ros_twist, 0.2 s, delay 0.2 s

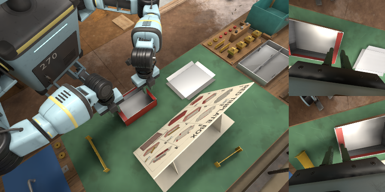R 441 -71 69, 1 1 -100, 39 92 1, 24. L 512 95 79, 0 1 -100, 38 92 1, 23. Base. Camera 767 -234 725, -33 39 -86, 85 51 -10

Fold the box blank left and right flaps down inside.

right_twist: {linear: {x: 0.000, y: 0.000, z: 0.000}, angular: {x: 0.00, y: 0.00, z: 0.00}}
right_gripper: {position: 0.023}
left_twist: {linear: {x: 0.000, y: 0.004, z: 0.001}, angular: {x: 0.00, y: 0.00, z: 0.00}}
left_gripper: {position: 0.023}
cmd_vel: {linear: {x: 0.000, y: 0.000}, angular: {z: 0.00}}
